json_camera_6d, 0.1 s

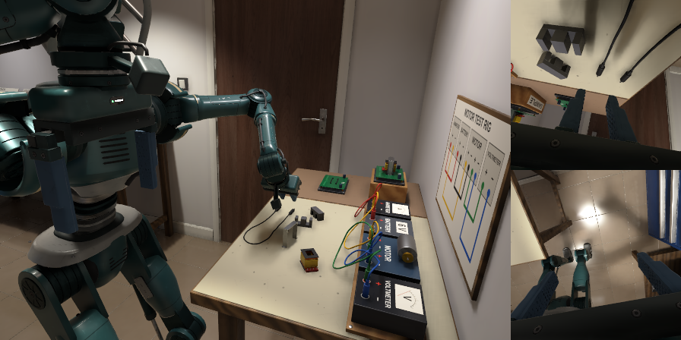R -160 29 354, -1 95 32, -36 30 -88, 110. L 108 87 1037, 32 48 82, -90 -13 42, 30. Base. Camera 500, 1 -95 -32
{"right": {"position": [-0.160, 0.029, 0.354], "rotation": [0.933, 0.125, -0.337, -0.359, 0.299, -0.884], "gripper": 0.110}, "left": {"position": [0.108, 0.087, 1.037], "rotation": [-0.312, 0.867, -0.388, -0.896, -0.133, 0.423], "gripper": 0.030}, "base": [0.000, 0.000, 0.000]}

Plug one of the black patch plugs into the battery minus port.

{"right": {"position": [-0.160, 0.029, 0.354], "rotation": [0.933, 0.125, -0.337, -0.359, 0.298, -0.884], "gripper": 0.110}, "left": {"position": [0.103, 0.100, 1.041], "rotation": [-0.342, 0.865, -0.366, -0.884, -0.163, 0.439], "gripper": 0.030}, "base": [0.000, 0.000, 0.000]}
